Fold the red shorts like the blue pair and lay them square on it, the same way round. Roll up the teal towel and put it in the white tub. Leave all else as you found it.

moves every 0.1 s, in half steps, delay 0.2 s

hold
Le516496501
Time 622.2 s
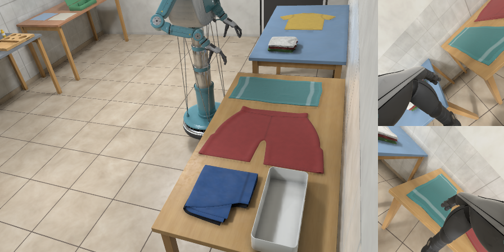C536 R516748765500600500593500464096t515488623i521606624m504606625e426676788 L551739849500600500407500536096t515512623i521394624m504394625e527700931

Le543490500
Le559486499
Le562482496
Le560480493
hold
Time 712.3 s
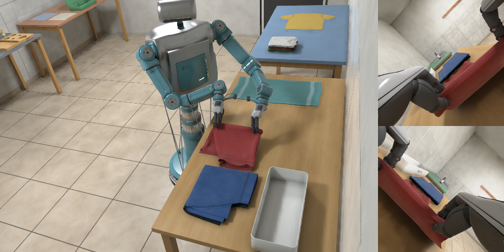C536 R506772614490593465475463411003t516533625i521551626m502551625e445748654 L552772595486593466535537586003t514468624i522450625m502450626e565732702

R497476493e505500505 L499474492
R497486496 L499486496
R498496498500502500500
R498500500
R500500500500500500500 L502500500
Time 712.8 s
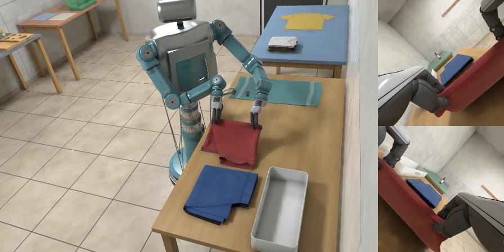C536 R505763612491594467474466410003t516533625i521551626m502551625e446748656 L550763593487594468535534587003t514468624i522450625m502450626e566728699

Lm503512493
hold
Lm502513493
hold
Li496524487
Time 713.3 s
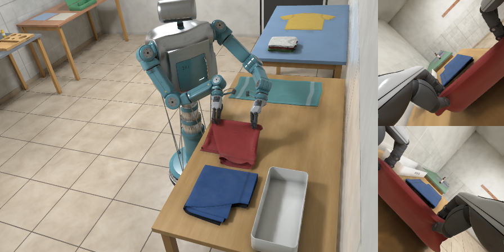C536 R504762612491594467474466410003t516533625i521551626m502551625e446748655 L550762593487594468535534587003t514468624i522450625m506450626e566728699

hold
hold
R500498502 L502498500
R500490502e500490502 L500490500e496492499
R500478502e498476502 L500476500e492480500
R498466500e498462498 L500464500e487468498
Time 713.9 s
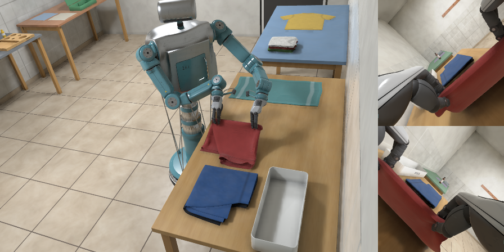C536 R504762612491594467474466410003t516533625i521551626m502551625e446748655 L551762593487594468535534587003t514468625i522451625m504450626e566728699

R498456500e497454496 L500456502e487460498
R500446500e499448494 L502448500e487456498
R500448502e499448494 L502448500e487454498
R498452502e497450496 L500452500e489454498
R498456500e498452498 L500456500e490456500
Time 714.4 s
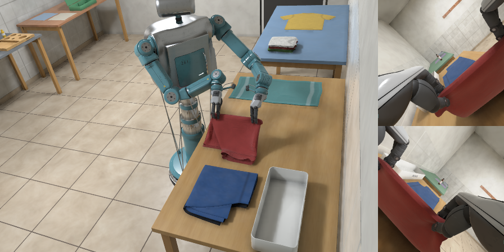C536 R505752612491594467474466410003t516533625i521551626m502551625e446738655 L551752593487594468535534587003t514468625i522451625m504450626e563719699

R500458500e497452496 L500456500e490456500
R500462500e497454496 L500460500e490456500
R498460500e498454498 L500460500e492456500
R498458500e498454498 L500458500e492458500
R500458500e498454498 L502458500e489458498
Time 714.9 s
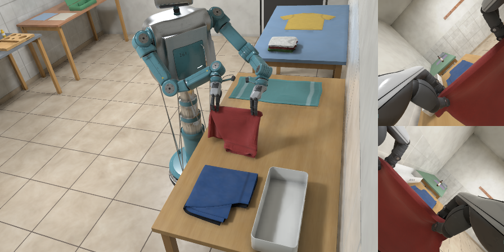C536 R505741612491594467474466410003t516533625i521551626m502551625e445725654 L550740593487594468535534587003t514468625i522451625m504450626e560708699

R500460500e498454498 L502462500e489458498
R500460500e498454498 L500462500e492458500
R498460500e497454496 L500458500e494456499
R498458502e497454496 L502458500e491456498
R500458502e498454498 L502458500e491458498
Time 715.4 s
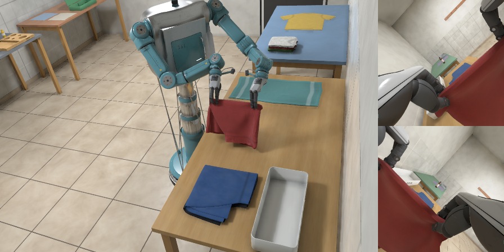C536 R505730612491594467474466410003t516533625i521551626m502551625e445712654 L550730593487594468535534587003t514468625i522451625m504450626e558696698

R500460500e500454498 L500458500e491458498
R500464500e498456500 L500462500e489460498
R498472500e496460501 L500472500e487462496
R498486500e496476501 L500486500e489478498
hold
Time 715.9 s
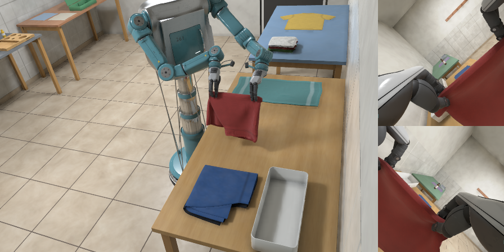C536 R505719612491594467474466410003t516533625i521551626m502551625e445700653 L551719593487594468535534587003t514468625i522451625m504450626e555685698

hold
hold
hold
L500498502
hold
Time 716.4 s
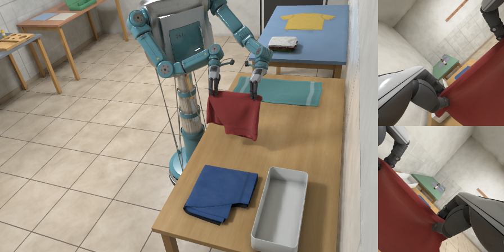C536 R505718612491594467474466410003t516533625i521551626m502551625e444697653 L550718593487594468535534587003t514468625i522451625m504450626e554683698

hold
hold
hold
hold
hold
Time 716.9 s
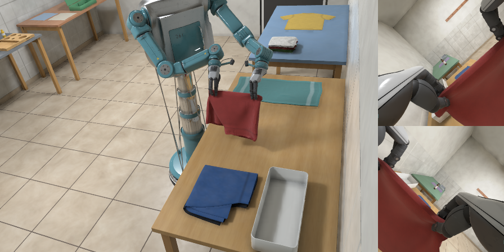C536 R505718612491594467474466410003t516533625i521551626m502551625e444697653 L550718593487594468535534587003t514468625i522451625m504450626e554683698

hold
hold
hold
hold
hold
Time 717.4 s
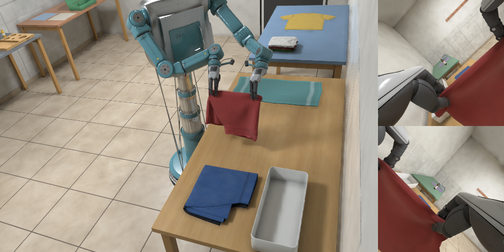C536 R504718612491594467474466410003t516533625i521551626m502551625e444697653 L551718593487594468535534587003t514468625i522451625m504450626e554683698

hold
hold
hold
hold
hold
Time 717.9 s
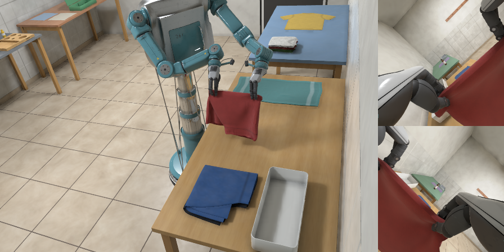C536 R504718612491594467474466410003t516533625i521551626m502551625e444697653 L550718593487594468535534587003t514468625i522451625m504450626e554683698

R499498496500496500500 L502498502500496500500
R498496490500490500500e486496482 L505496503500492500500
R499496482500486500500e479496475 L507496507500486500500
R498494478500482500500 L510494508500482498500
R499494476500480500500 L510496508500480498500
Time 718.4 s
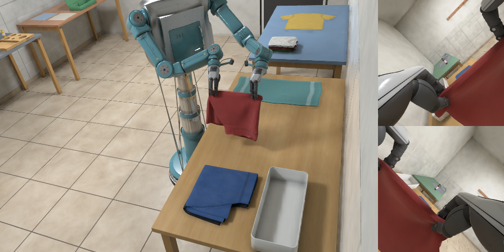C536 R504718611492594467477466409003t516533625i521551626m502551625e443697652 L551718593488594468533534588003t514468625i522451625m504450626e554683699

R499494476500480500500 L510494508500480500500
R499496474500480500500 L508494509500480500500
R499496474500478500500e468492471 L506494509500478500500
R501494473500478500500e470488469 L506496511500478500500
R501494475500478500500e470490473 L506494511500480500500
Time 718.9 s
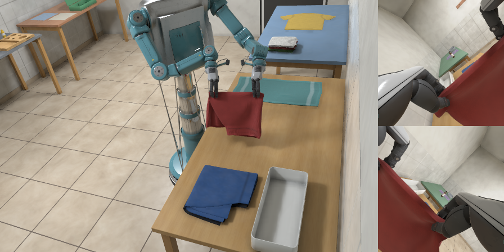C536 R505716604497594466493466406003t517533625i521551626m502551625e436697646 L554716595494594467517534593003t514468625i522451625m504450626e555688704

R503494475500480500500 L506496511500480500500
R503494473500480500500 L506494509500480500500
R503494473500480498500 L504496509500480500500
R503494473500478498500e475498488 L502494510500480500500e491512508
R505494473500478500500 L502496510500480500500e498508509
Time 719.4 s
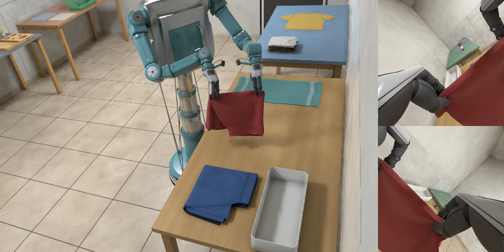C536 R506715598503594466511466407003t517533625i521551626m502551625e429694640 L555715598501594466498534594003t514468625i522451625m504449626e553692707

R507494474500480500500 L502494510500480498500e497506507
R507494472500480500500 L502496510500480498500e497504507
R507494472500478500500 L500496510500480500500e501502504
R507494472500478498500 L500496508500480500500e496504501
R507494474500480498500 L500494508500478500500e496502499
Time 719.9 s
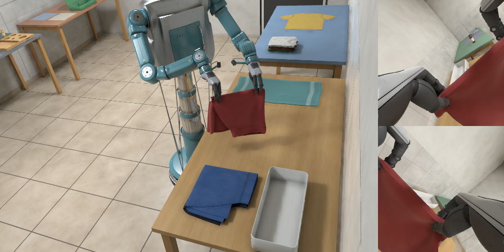C536 R507714591510594468528466410003t517533625i521551626m502551625e424692636 L556714600507594466481534592003t513468624i522451625m504449626e551694709

R507494472498480500500 L498494509500480500500e500498498
R509494474498480500500t502536483 L500494508500480500500e497500496
R511496473500478500500 L498496509500480500500e497500494
R511494473500480498500 L498496509500480500500e501496494
R508494478500484498500 L497494507500484500500e505492493
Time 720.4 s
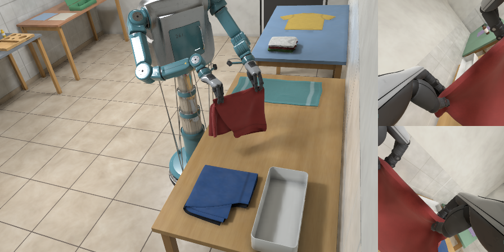C536 R509713585515594469543466416002t517533625i521551626m502550624e419689632 L556713602513594468466534588003t513468624i522451625m504449626e551695709

R505496485500488500500 L499496504500488500500
R504496491
R501498496
L500500502
hold
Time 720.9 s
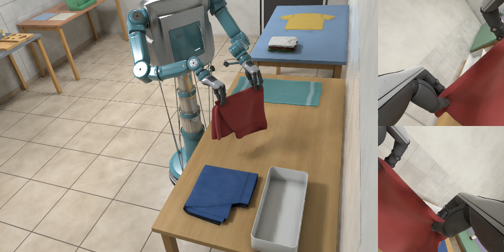C536 R512712580520594472555466423002t518533625i521551626m502550624e418686629 L556712604517594470453534581003t513468624i522451625m504449626e550694708

hold
hold
hold
hold
hold
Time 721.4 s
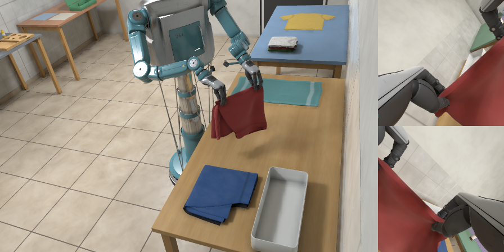C536 R512712580520594472555466423002t518533625i521551626m502550624e418686629 L555712604517594470453534582003t513468624i522451625m504449626e550694708

R500500500500498500500
hold
hold
R498498500
hold
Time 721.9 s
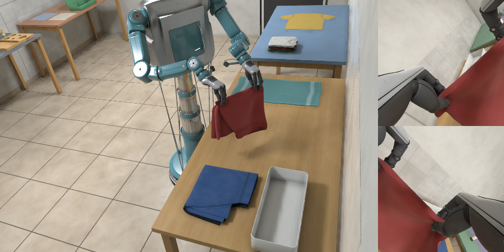C536 R512712580520594472555466424002t518533625i521551626m502550624e418685629 L556712604517594470453534582003t513468624i522451625m504449626e550694708

hold
hold
hold
hold
hold
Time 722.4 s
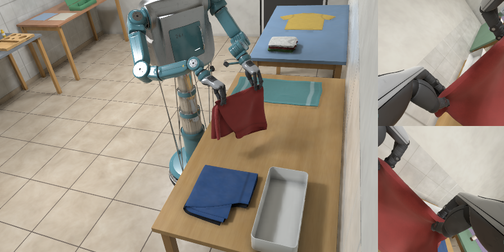C536 R512712580520594472555466424002t518533625i521551626m502550624e418685629 L556712604517594470453534582003t513468624i522451625m504449626e550694708

hold
hold
hold
hold
B501499501
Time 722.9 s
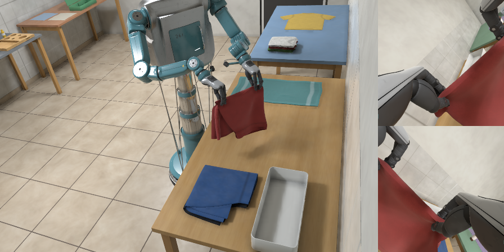C536 R512712580520594472555466424002t518533625i521551626m502550624e418685629 L556712604517594470453534582003t513468624i522451625m504449626e550694708

B502495503
B503489506
B504483509
B506477512
B507472515
